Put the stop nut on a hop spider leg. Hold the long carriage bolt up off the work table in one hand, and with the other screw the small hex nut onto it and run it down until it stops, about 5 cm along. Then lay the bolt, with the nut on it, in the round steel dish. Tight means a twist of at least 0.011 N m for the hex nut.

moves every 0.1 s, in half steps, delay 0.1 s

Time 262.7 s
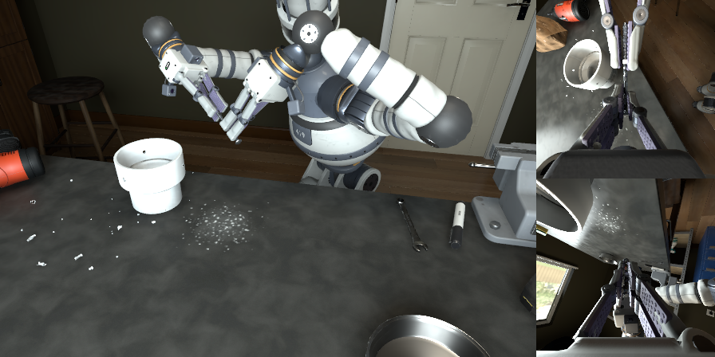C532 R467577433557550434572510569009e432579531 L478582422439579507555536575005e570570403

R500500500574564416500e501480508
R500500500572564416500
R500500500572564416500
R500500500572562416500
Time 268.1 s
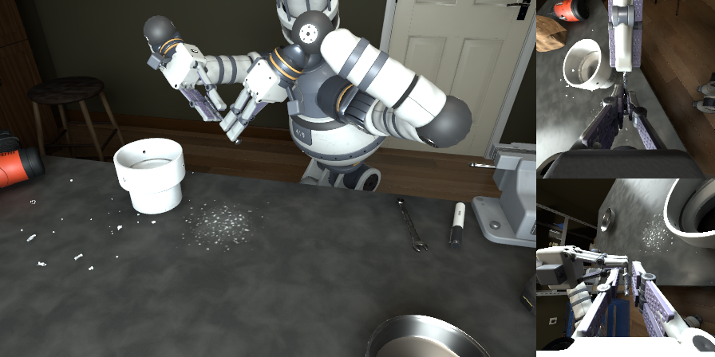C532 R467576433557550434437577504015e433586526 L478582422439579507555536575005e570570403

R500498500566558425500e498484507
R499500498572564416500
R499500498572562416500
R497500499574564416500e499484509
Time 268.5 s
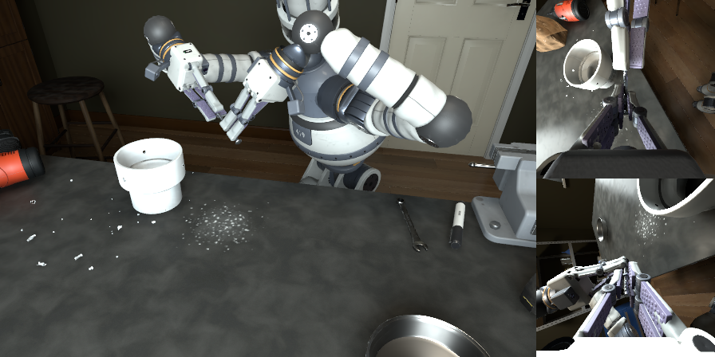C532 R468576433556550434477586546009e433584528 L478582422439579507555536575005e570570403

R498500501574564416500
R500500500574564416500
R500502500572564416500e498484511
R500500500574564416500
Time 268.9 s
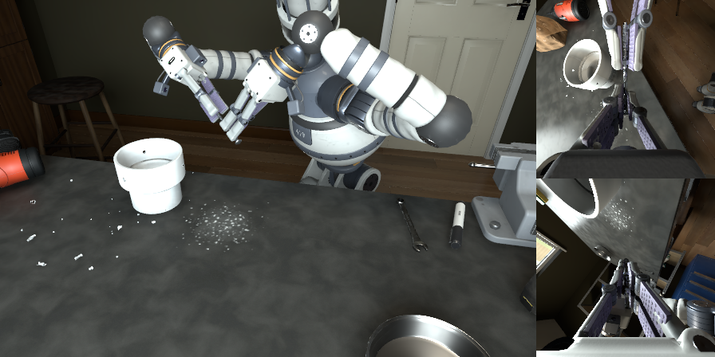C532 R467577433557550435547546576008e432580530 L478582422439579507555536575005e570570403

R500502500572564416500
R500500500572564416500e500480511
R500500500574564416500
R500500500572562416500
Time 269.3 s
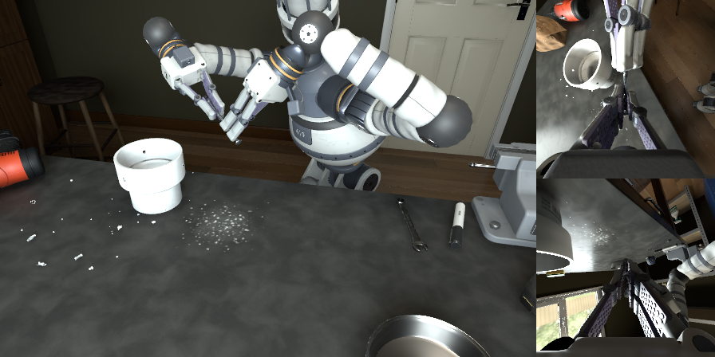C532 R467577433557550434582462542008e432575532 L478582422439579507555536575005e570570403

R500502500572562416500
R501500502572564418500e504472511
R501500502572564418500
R502500499572564416500
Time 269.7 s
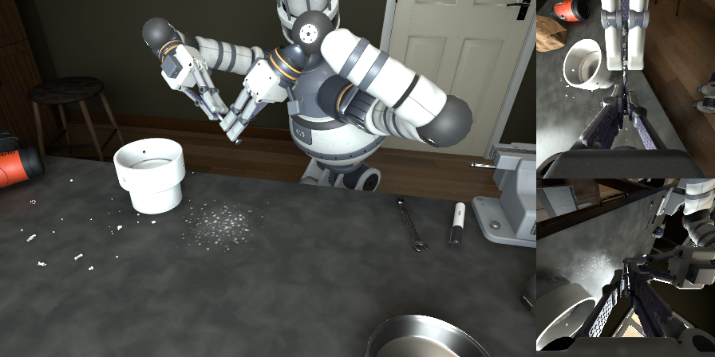C532 R467577433557550435549416478008e433569535 L478582422439579507555536575005e570570403

R500500500574564416500e508472505
R500498500572564416500
R502498499572564416500
R502498499572564416500
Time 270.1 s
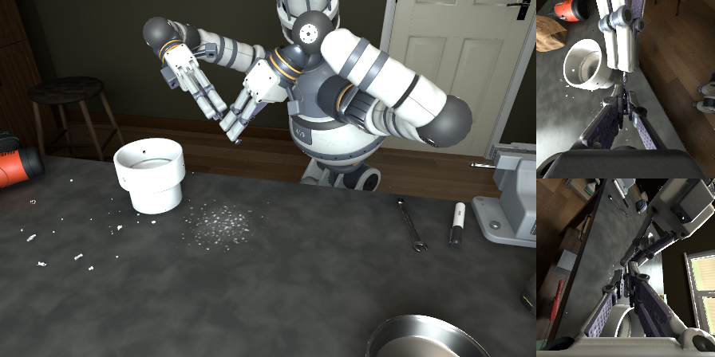C532 R467577433557549434480431430008e435564537 L478582422439579507555536575005e570570403

R502498499574564416500e515468505
R500500500574564416500
R500500500572564416500
R500498500572564418512
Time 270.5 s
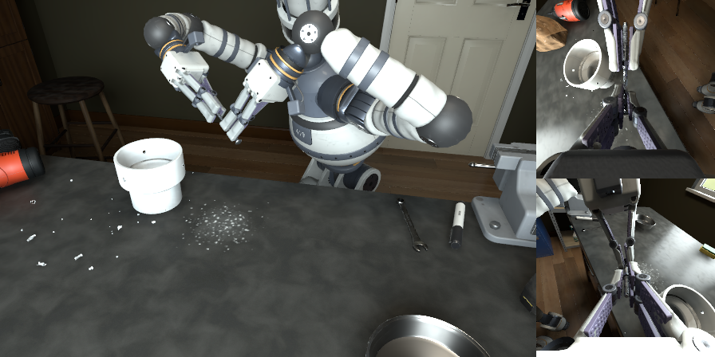C532 R468577433557549434429489430008e437559537 L478582422439579507555536575005e570570403

R502498499572562418500e520470501
R501498497567558422500
R499500498545540449500
hold
